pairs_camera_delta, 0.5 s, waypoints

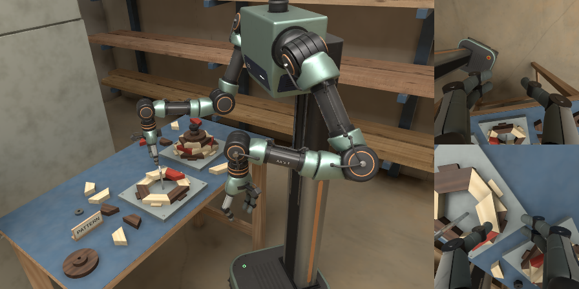R -270 59 1473, 7 85 51, -32 -47 82, 48, tips 0 -33 145, 12 32 147, -12 32 147. L 69 208 1039, 5 86 50, -78 35 -52, 48, tips 0 33 146, 12 -32 147, -12 -32 147. Base. Camera 883, -6 -86 -50

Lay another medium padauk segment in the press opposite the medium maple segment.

R: position x=-2 y=-1 z=+5 rotation rx=-0.2 ry=+0.1 rz=+0.0 grip=+1 thumb thumb_x=+0 thumb_y=+0 thumb_z=+0 index index_x=+0 index_y=+0 index_z=+0 middle middle_x=+0 middle_y=+0 middle_z=+0 | L: position x=-2 y=-4 z=+4 rotation rx=-0.2 ry=+0.1 rz=-0.1 grip=+1 thumb thumb_x=+0 thumb_y=+0 thumb_z=+0 index index_x=+0 index_y=+0 index_z=+0 middle middle_x=+0 middle_y=+0 middle_z=+0 | base forward=-1 left=-22 turn_left=-10.5
